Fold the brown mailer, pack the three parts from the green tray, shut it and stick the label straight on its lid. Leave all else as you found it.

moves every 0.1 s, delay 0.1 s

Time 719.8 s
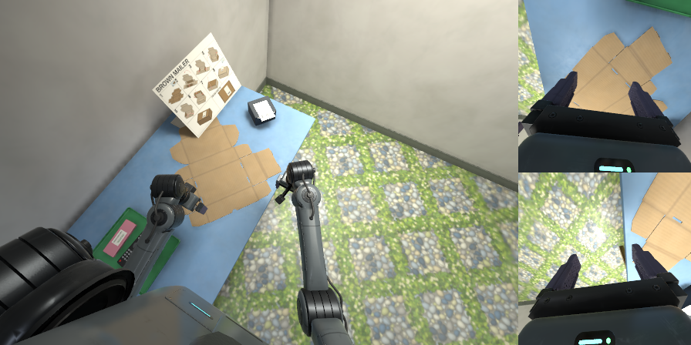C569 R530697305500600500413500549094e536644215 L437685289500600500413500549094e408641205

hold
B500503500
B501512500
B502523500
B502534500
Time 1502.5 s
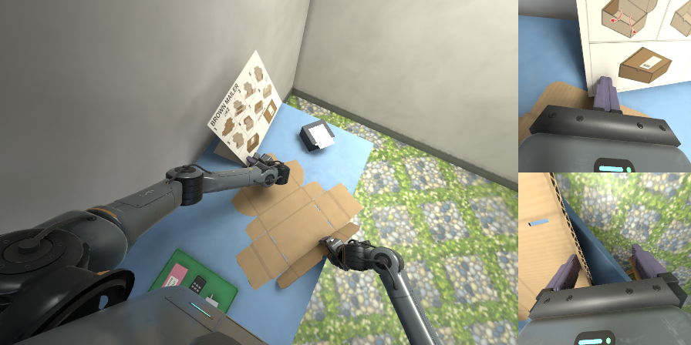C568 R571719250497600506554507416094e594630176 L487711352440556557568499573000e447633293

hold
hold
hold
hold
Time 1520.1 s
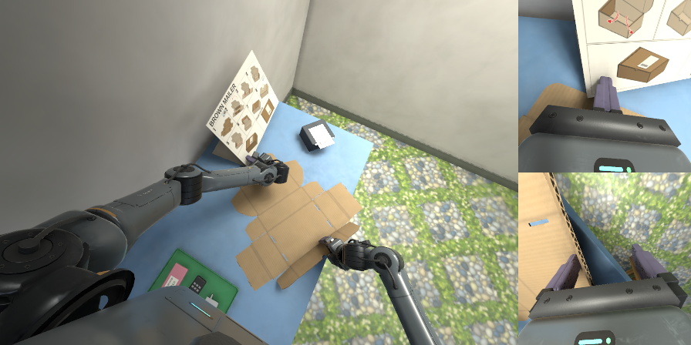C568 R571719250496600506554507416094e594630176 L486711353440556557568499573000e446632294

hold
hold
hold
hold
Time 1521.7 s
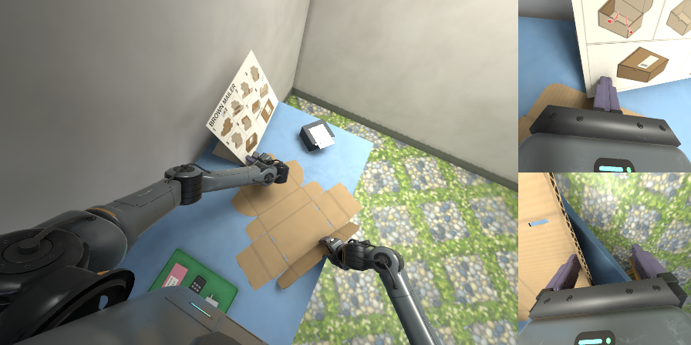C568 R571719250497600506554507416094e594630176 L486711353440556557568499573000e446632294

hold
hold
hold
hold
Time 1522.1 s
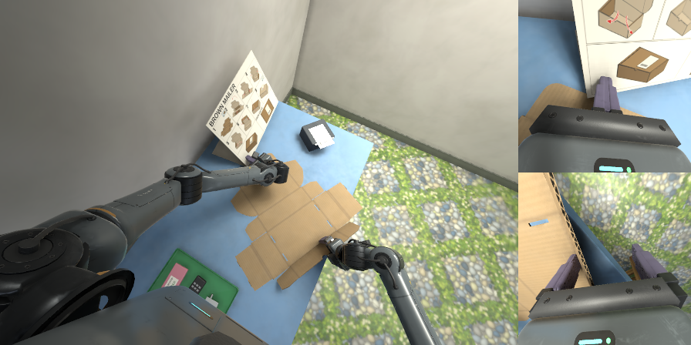C568 R571719250496600506554507416094e594630176 L486711353440556557568499573000e446632294

hold
hold
hold
hold
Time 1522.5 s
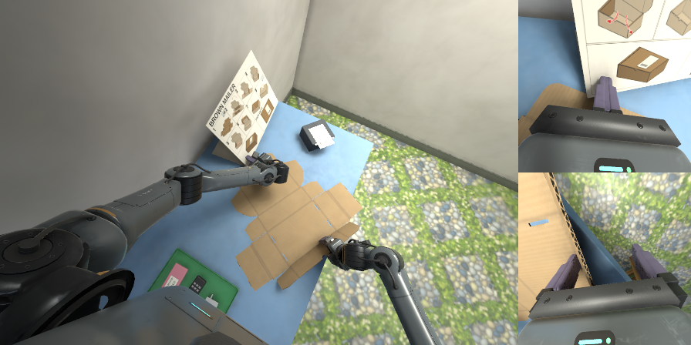C568 R571719250497600506554507416094e594630176 L486711353440556557568499573000e446632294

hold
hold
hold
hold
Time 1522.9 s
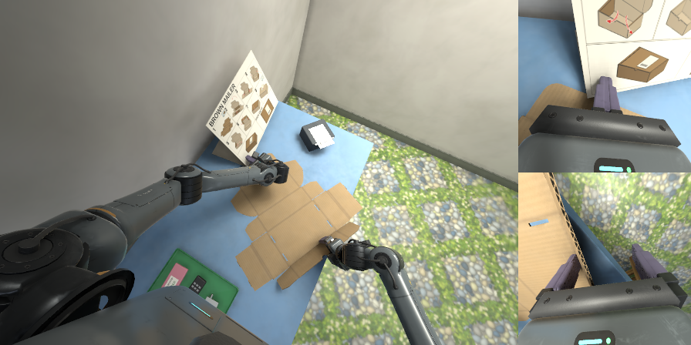C568 R571719250496600506554507416094e594630176 L486711353440556557568499573000e446632294

hold
hold
hold
hold
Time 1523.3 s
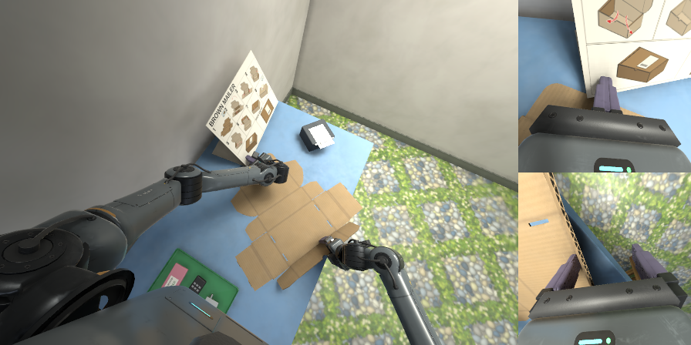C568 R571719250496600506554507416094e594630176 L486711353440556557568499573000e446633294

hold
hold
hold
hold
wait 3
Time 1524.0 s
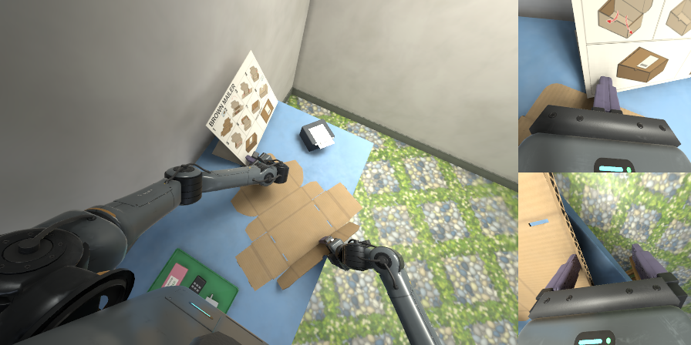C568 R571719250496600506554507416094e594630176 L486711353440556557568499573000e446632294

hold
hold
hold
hold
hold
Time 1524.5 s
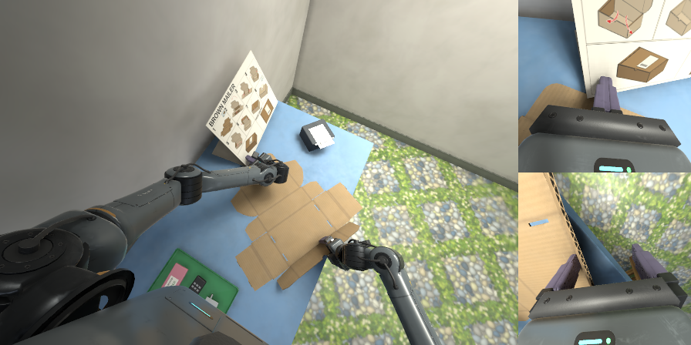C568 R571719250496600506554507416094e594630176 L486711353440556557568499573000e446632294

hold
hold
hold
hold
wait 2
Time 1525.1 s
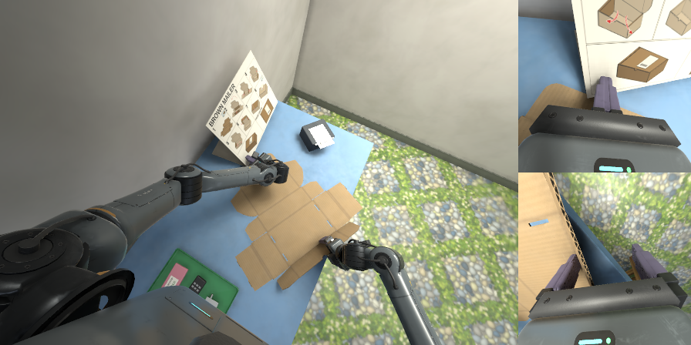C568 R571719250496600506554507416094e594630176 L486711353440556557568499573000e446632294

hold
hold
hold
hold
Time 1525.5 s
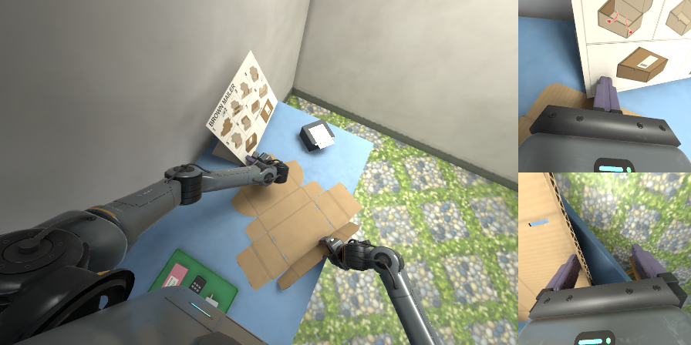C568 R571719250496600506554507416094e594630176 L486711353440556557568499573000e446633294

hold
hold
hold
hold
hold
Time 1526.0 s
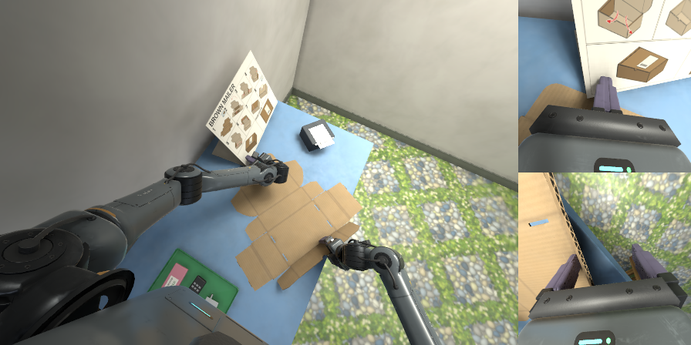C568 R571719250496600506554507416094e594630176 L486711353440556557568499573000e446633294

hold
hold
hold
hold
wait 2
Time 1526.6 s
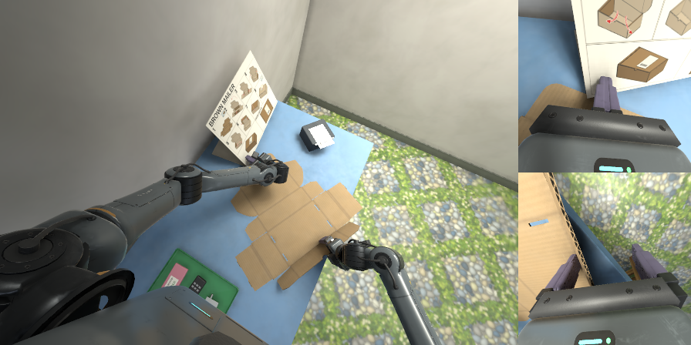C568 R571719250496600506554507416094e594630176 L486711353440556557568499573000e446633294

hold
hold
hold
hold
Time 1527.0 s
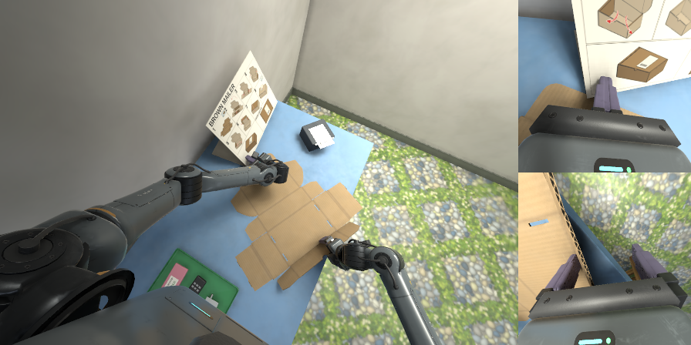C568 R571719250496600506554507416094e594630176 L486711353440556557568499573000e446632294

hold
hold
hold
hold
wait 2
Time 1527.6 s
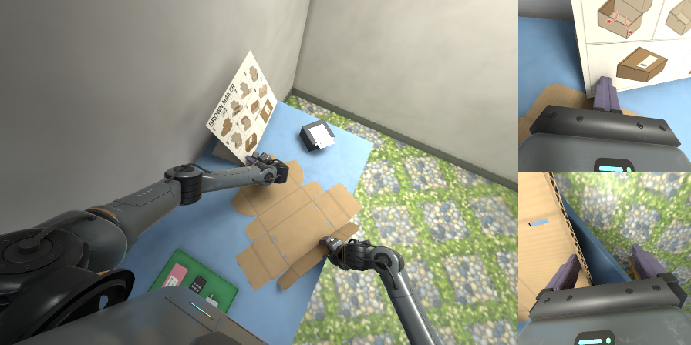C568 R571719250496600506554507416094e594630176 L486711353440556557568499573000e446632294

hold
hold
hold
hold
hold
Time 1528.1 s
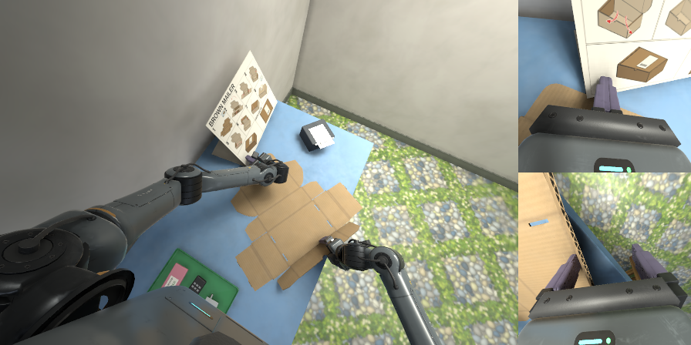C568 R571719250496600506554507416094e594630176 L486711353440556557568499573000e446633294

hold
hold
hold
hold
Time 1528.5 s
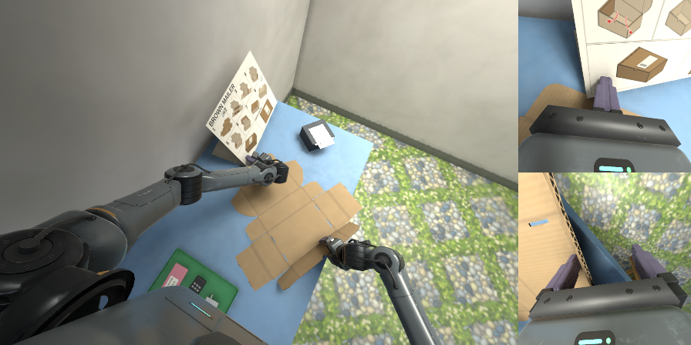C568 R571719250496600506554507416094e594630176 L486711353440556557568499573000e446633294

hold
hold
hold
hold
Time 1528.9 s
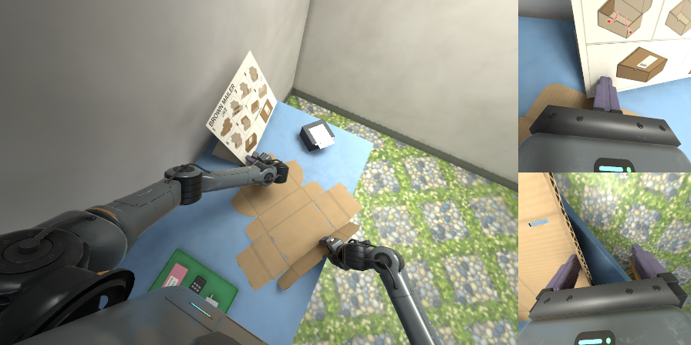C568 R571719250496600506554507416094e594630176 L486711353440556557568499573000e446633294

hold
hold
R509513482
hold
hold
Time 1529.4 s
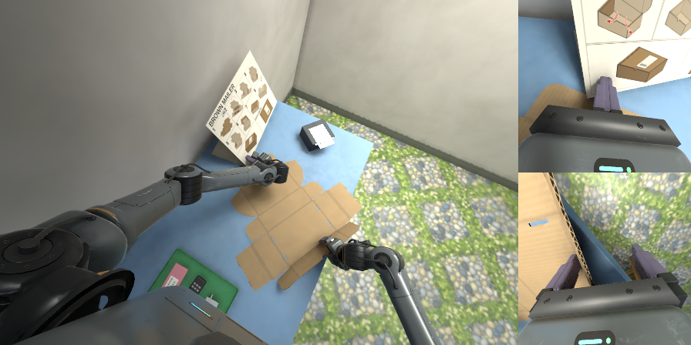C568 R571719250496600506554507416094e594630176 L486711353440556557568499573000e446632294

hold
hold
hold
hold
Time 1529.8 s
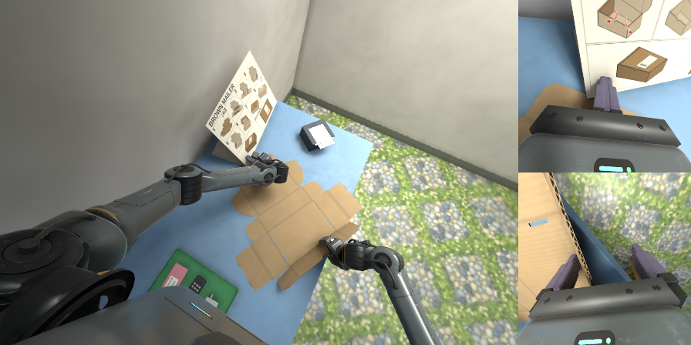C568 R571719250496600506554507416094e594630176 L486711353440556557568499573000e446633294

hold
hold
hold
hold
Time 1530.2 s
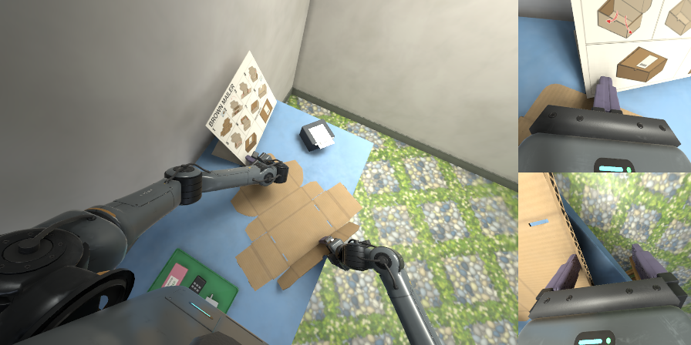C568 R571719250496600506554507416094e594630176 L486711353440556557568499573000e446633294

hold
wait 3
R508513480 L485508505
R508513479492503495500 L487508504
R507513478492504495500 L489508504
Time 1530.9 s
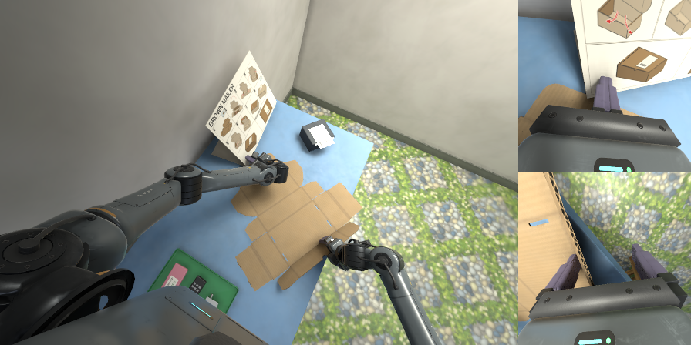C568 R571719250496600506554507416094e594630176 L486711353440556557568499573000e446633294

R506513477 L490508504
R505513477492503495500 L492507503
R505513476492503495500 L493507503
R506513476492503495500 L495507502
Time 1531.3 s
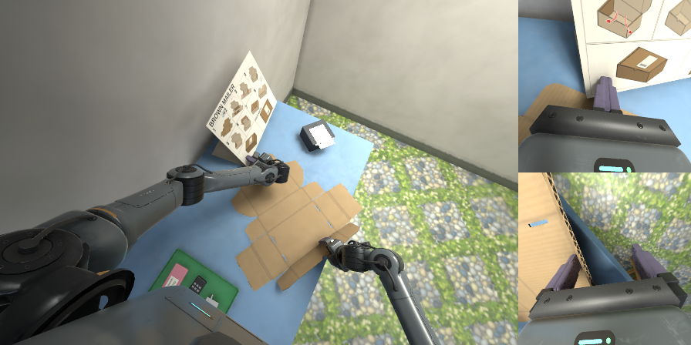C568 R571719249497600506552507415094e594630175 L486711353439556556567499574000e448632293

R506513476492503495500 L496507502
R506513476492503496500 L496507502
R506513476492503496500 L496507502
R506513476492503495500 L497507503
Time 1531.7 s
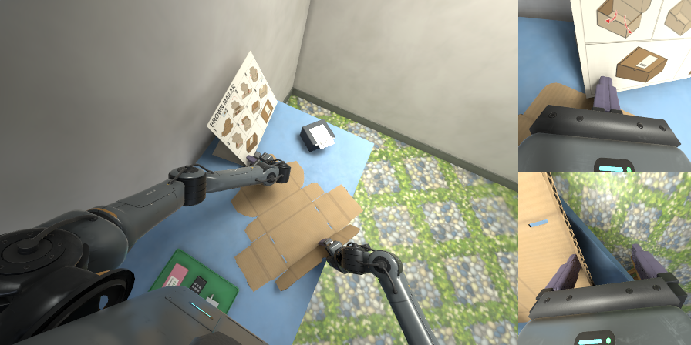C568 R570719248497600506551507414094e594630173 L487711353438556556567500574000e449632293

R506513476491503495500e493506502 L497507503
R506513476491503495500 L497507502
R505513476492503496500 L496506502
R505513476492503496500 L496506502
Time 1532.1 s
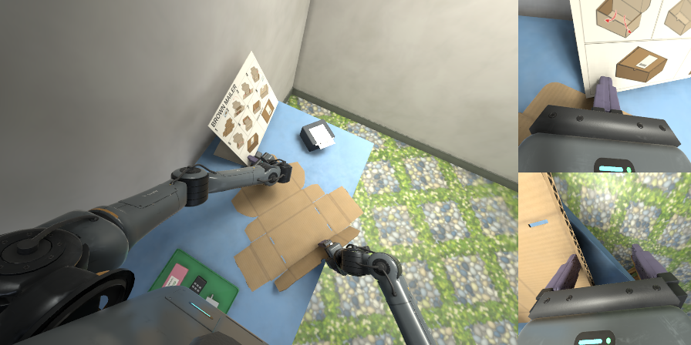C568 R569719246498600506549506413094e593630172 L488711353438556556567500574000e451632292

R505513476492503496500 L496506502
R505513477492503496500 L496506503
R505513476492503496500 L496506503
R505513477 L496506503
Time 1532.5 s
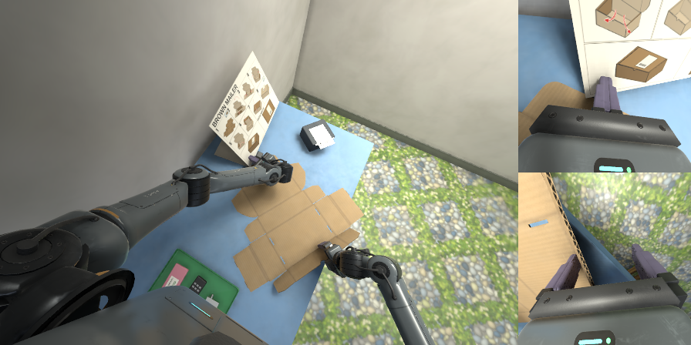C568 R569719245497600506547507412094e593630170 L489711353439556556567500574000e452632292

R505513477491503496500 L496506503
R505513476 L496506503
R504513476492503496500 L497506503
R504513476492503496500 L497506503
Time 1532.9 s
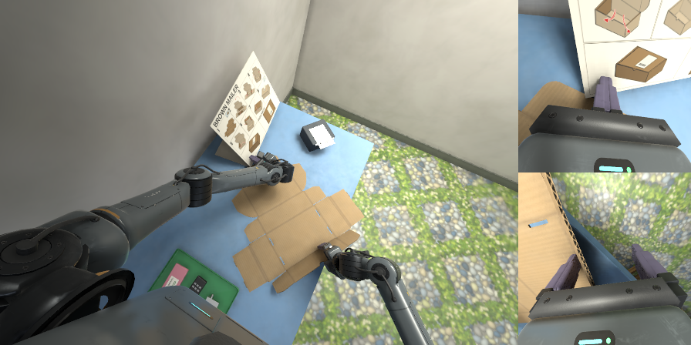C568 R568719243498600506546506411094e593630169 L490711353438556556567500574000e454632292

R504513476 L497506503
R504513477492503496500
R504513476 L497506502
R504513476 L497506503
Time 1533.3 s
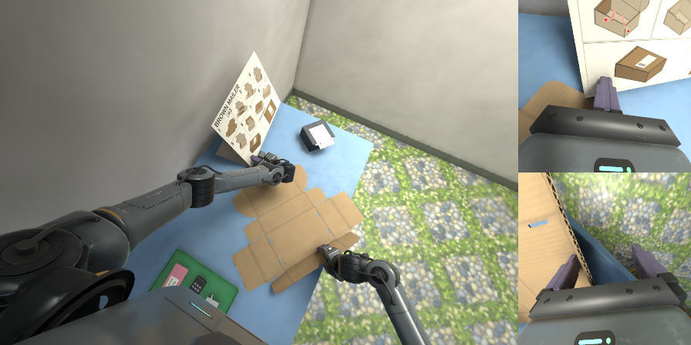C568 R567719242498600506543507410094e593630168 L491711353438556556567500574000e456631291

R504513476491503496500 L497506503
R504513477 L497506503
R504513477492502496500 L496506503
hold
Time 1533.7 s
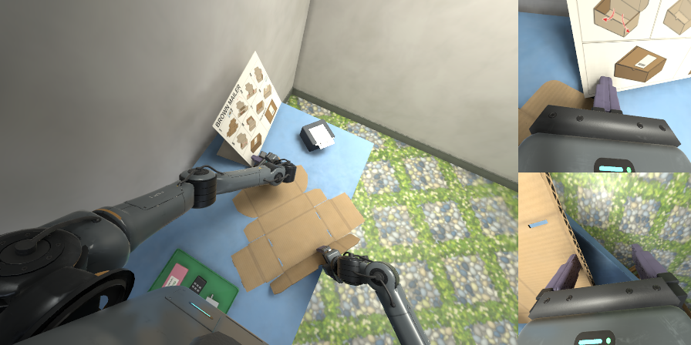C568 R566719241498600506542506409094e593630167 L492711353438556556567500574000e457631291

L495506502
hold
hold
hold
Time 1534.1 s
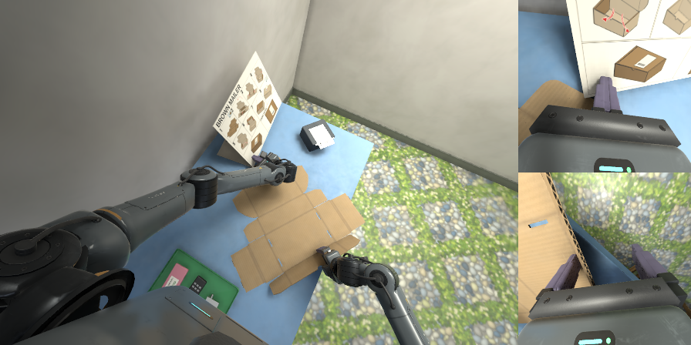C568 R566719240498600506541506409094e593629166 L493711353438556556567500574000e458631291

hold
hold
hold
hold
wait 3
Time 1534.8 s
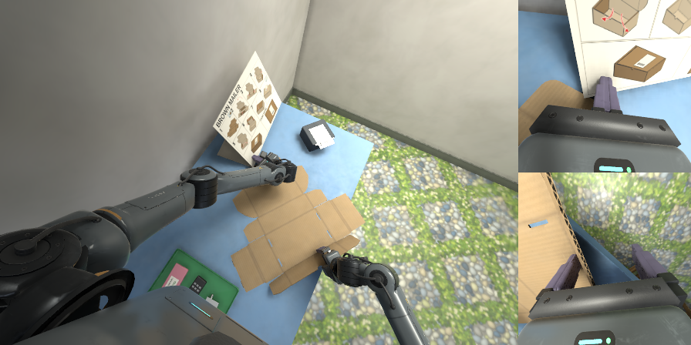C568 R566719240498600506541506409094e593629166 L493711353439556556567499574000e458631291

hold
hold
hold
hold
hold
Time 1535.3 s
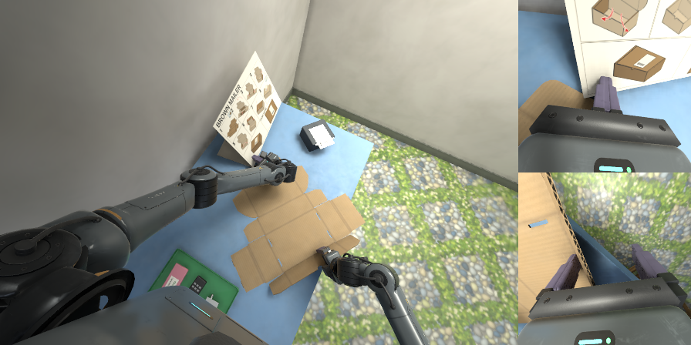C568 R566719240498600506541506409094e593629166 L493711353439556556567499574000e458631291

hold
hold
hold
hold
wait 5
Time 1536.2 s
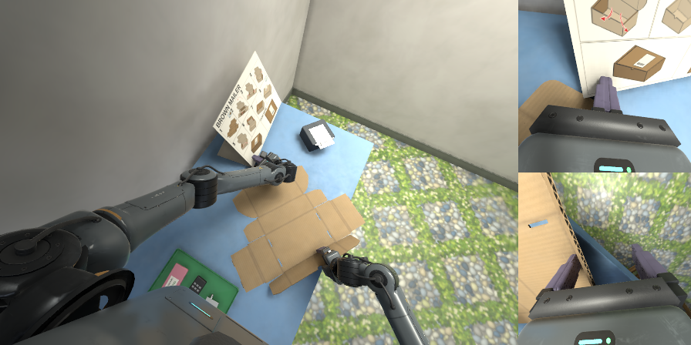C568 R566719240498600506541506409094e593629166 L493712354439556556567499574000e458631291

hold
hold
hold
hold
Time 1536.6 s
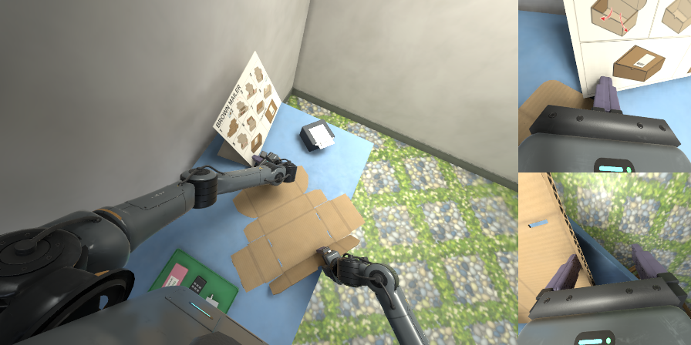C568 R566719240498600506541506409094e593629166 L493712354439556556567499574000e458631291

hold
hold
hold
hold
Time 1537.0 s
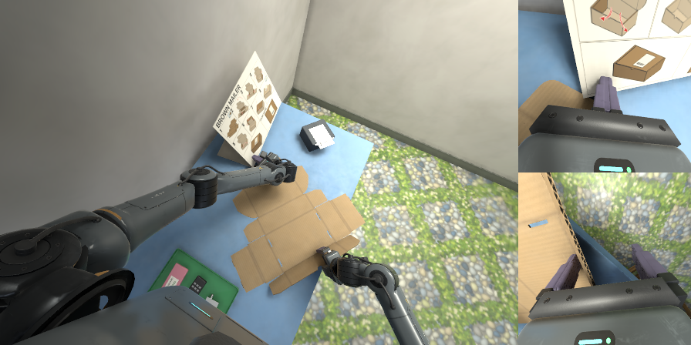C568 R566719240498600506541506409094e593629166 L493712354439556556567499574000e458631291

hold
hold
hold
hold
hold
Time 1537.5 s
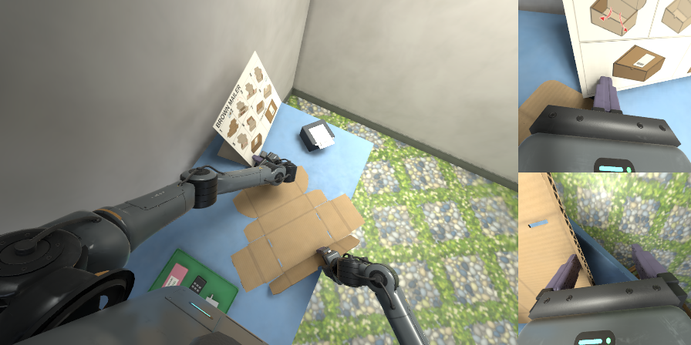C568 R566719239498600506541506409094e593629166 L493712354439556556567499574000e458631291

hold
hold
hold
hold
